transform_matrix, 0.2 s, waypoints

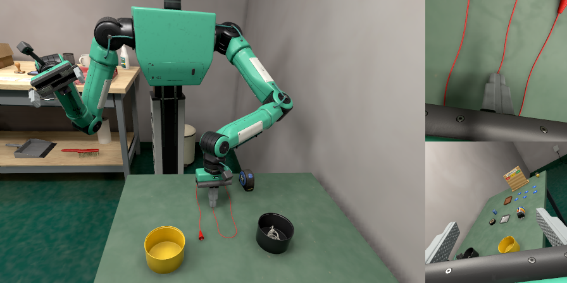R 484 -374 1191, 97 24 -7, 18 -88 -44, 110. L 610 28 834, 17 -2 -98, -9 -100 0, 0. Camera 1178 -208 1396, -82 31 -47, 32 94 7
right matrix: 0.166 0.182 0.969 0.484 -0.413 -0.880 0.236 -0.374 0.896 -0.439 -0.071 1.191; gripper: 0.110
left matrix: 0.980 -0.092 0.175 0.610 -0.090 -0.996 -0.016 0.028 0.175 0.000 -0.984 0.834; gripper: 0.000

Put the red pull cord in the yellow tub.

right matrix: 0.166 0.182 0.969 0.485 -0.412 -0.880 0.236 -0.374 0.896 -0.438 -0.071 1.191
left matrix: 0.959 -0.092 0.266 0.614 -0.088 -0.996 -0.026 0.027 0.268 0.001 -0.964 0.849
